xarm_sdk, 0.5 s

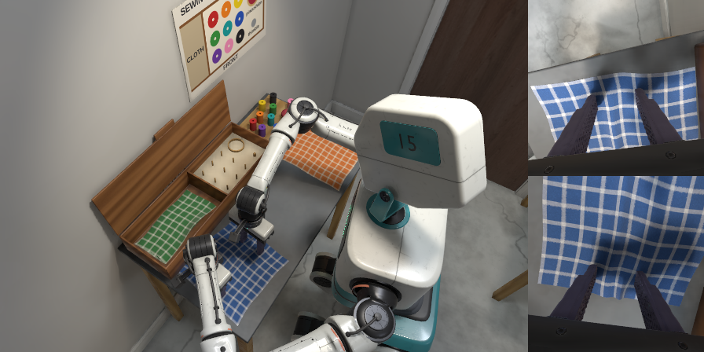R 396 56 21, -1 0 -100, 95 -32 -1, 56. L 455 219 20, -1 0 -100, 95 -32 -1, 56. Base. Camera 202 528 1107, 19 -55 -81, -94 -34 1
right.set_servo_cartesian([396.2, 55.6, 21.5, -179.7, 0.0, 71.6])
right.set_gripper_position(371)
left.set_servo_cartesian([455.3, 218.9, 20.4, -179.3, 0.0, 71.4])
left.set_gripper_position(373)
base.move(0.0, 0.0, 0.0)

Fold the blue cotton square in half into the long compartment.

right.set_servo_cartesian([397.1, 55.2, 11.7, -179.7, 0.0, 71.4])
left.set_servo_cartesian([456.4, 218.5, 12.1, -179.6, 0.0, 71.4])
